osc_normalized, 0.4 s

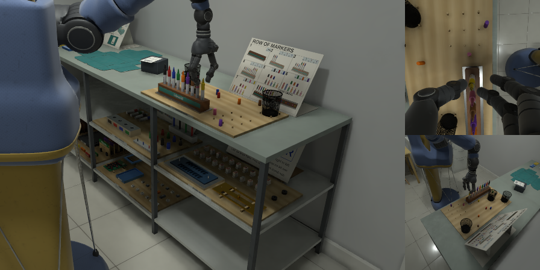R 343 -677 959, -5 -5 -100, -51 86 -2, 31, tips 0 -22 176, 15 45 178, -15 20 178. Base. Camera -1261 -479 1462, 90 -11 -43, -11 -99 4

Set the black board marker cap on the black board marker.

[0.069, 0.033, 0.255, -0.007, -0.005, -0.191, 0.60, 0.000, -0.017, 0.002, 0.000, -0.083, 0.001, 0.000, 0.018, 0.000, 0.000, 0.000, 0.000]
